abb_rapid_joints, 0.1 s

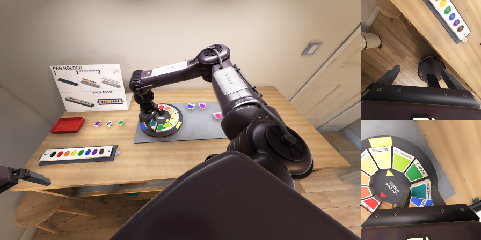R joints 98 40 -114 86 -71 7 116, 532 -235 70, 0 0 -100, -34 94 0, 49. L joints 136 45 -131 112 -73 26 149, 455 236 227, 0 0 -100, 0 -100 0, 110. Torso joints 767. Base. Head -44 50. Camera 112 -53 623, 46 -45 -77, -69 -72 0
T_ROB_R: MoveAbsJ [97.5,40.1,-113.5,86.4,-71.4,6.6,116.3], vmax, fine, tool0;
T_ROB_R: g_MoveTo 49.0;
T_ROB_L: MoveAbsJ [136.1,44.9,-131.1,111.9,-73.1,26.4,149.4], vmax, fine, tool0;
T_ROB_L: g_MoveTo 110.0;
Set_torso [767.1];
Set_base [0.0,0.0,0.0];
Set_head [-43.9,50.1];

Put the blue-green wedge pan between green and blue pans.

T_ROB_R: MoveAbsJ [97.4,40.1,-113.5,86.3,-71.3,6.5,116.2], vmax, fine, tool0;
T_ROB_R: g_MoveTo 36.0;
